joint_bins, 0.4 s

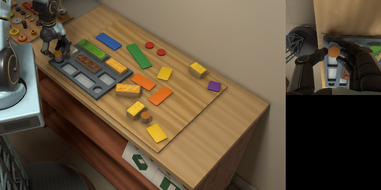R joints -74 45 -6 124 18 12 21, 253 483 88, 2 1 -100, 86 51 2, 36, tips 0 -28 175, 30 22 176, 0 31 179, -30 21 176. Torso joints 642. Base. Camera 280 -861 1243, 20 63 -75, 96 -28 2

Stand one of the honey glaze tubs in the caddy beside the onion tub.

129 136 130 127 129 120 128 35 128 128 128 128 128 128 128 128 128 128 128 128 128 128 128 128
